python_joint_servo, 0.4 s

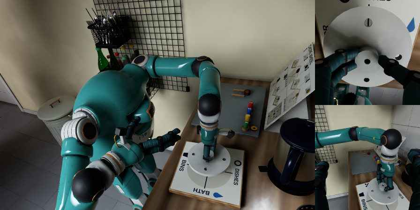R joints 31 56 32 122 130 -72 65, 344 -217 353, 22 97 -7, 98 -22 4, 126, tips 0 -75 146, 12 74 147, -12 74 147. L joints 107 23 -71 76 -83 95 -10, 459 -69 116, -2 1 -100, 8 -100 -1, 31, tips 0 25 145, 12 -22 146, -12 -23 147. Torso joints 472. Base. Camera 616 -606 777, -43 68 -59, 89 44 -15
right.servo_j([0.540, 0.985, 0.555, 2.134, 2.262, -1.263, 1.141])
right.gripper.move(0.126)
right.move_thumb(0.000, -0.075, 0.146)
right.move_index(0.012, 0.074, 0.147)
right.move_middle(-0.012, 0.074, 0.147)
left.servo_j([1.872, 0.403, -1.237, 1.321, -1.447, 1.659, -0.173])
left.gripper.move(0.031)
left.move_thumb(0.000, 0.025, 0.145)
left.move_index(0.012, -0.022, 0.146)
left.move_middle(-0.012, -0.023, 0.147)
torso.move(0.472)
base.move(0.000, 0.000, 0.000)

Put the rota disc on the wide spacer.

left.servo_j([1.864, 0.402, -1.242, 1.324, -1.453, 1.652, -0.172])
left.gripper.move(0.016)
left.move_thumb(0.000, 0.005, 0.137)
left.move_index(0.012, -0.008, 0.142)
left.move_middle(-0.012, -0.005, 0.140)
